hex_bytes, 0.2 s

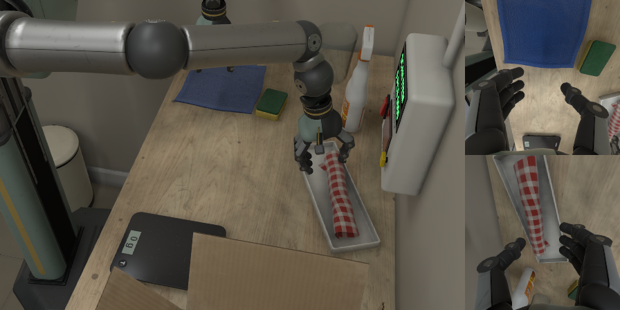R 209 850 809, 22 98 -1, -98 22 4, 56, tips 0 -38 145, 23 36 146, 0 36 147, -23 36 147. L -44 819 1123, 0 100 0, 97 0 -24, 61, tips 0 40 145, 23 -39 147, 0 -39 146, -23 -39 146. Base. Camera 966, 0 72 69, 100 0 0

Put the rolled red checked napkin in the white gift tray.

80F9BE6E88008008008D98008008008008008008008008008008008007F97FD7FE800800800828800800800800800800800800800800800800800800800
